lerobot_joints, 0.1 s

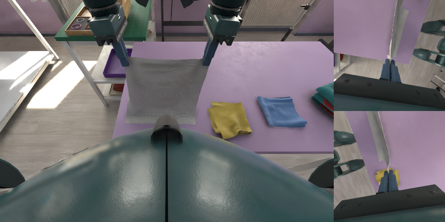R joints 125 31 -119 99 -56 76 -34, 439 -116 1054, -7 8 -99, 100 1 -7, 2. L joints 130 29 -127 100 -49 71 -39, 435 120 1055, -8 -11 -99, -100 1 8, 2. Torso joints 395. Base. Head 0 57. Camera 99 0 1309, 54 0 -84, 0 -100 0
{"right_j1.pos": 124.5, "right_j2.pos": 30.8, "right_j3.pos": -118.9, "right_j4.pos": 99.3, "right_j5.pos": -55.9, "right_j6.pos": 75.6, "right_j7.pos": -33.8, "right_grip.pos": 2, "left_j1.pos": 130.4, "left_j2.pos": 29.4, "left_j3.pos": -126.9, "left_j4.pos": 100.3, "left_j5.pos": -49.1, "left_j6.pos": 70.6, "left_j7.pos": -38.9, "left_grip.pos": 2, "t1.pos": 394.8, "forward.pos": 0.0, "left.pos": 0.0, "turn_left.pos": 0.0, "pan.pos": -0.1, "tilt.pos": 57.2}

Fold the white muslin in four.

{"right_j1.pos": 122.1, "right_j2.pos": 28.8, "right_j3.pos": -119.4, "right_j4.pos": 94.0, "right_j5.pos": -55.8, "right_j6.pos": 75.9, "right_j7.pos": -37.0, "right_grip.pos": 0, "left_j1.pos": 127.0, "left_j2.pos": 27.6, "left_j3.pos": -126.7, "left_j4.pos": 94.8, "left_j5.pos": -49.1, "left_j6.pos": 71.6, "left_j7.pos": -41.8, "left_grip.pos": 1, "t1.pos": 394.4, "forward.pos": 0.0, "left.pos": -0.1, "turn_left.pos": 0.0, "pan.pos": -0.1, "tilt.pos": 57.2}
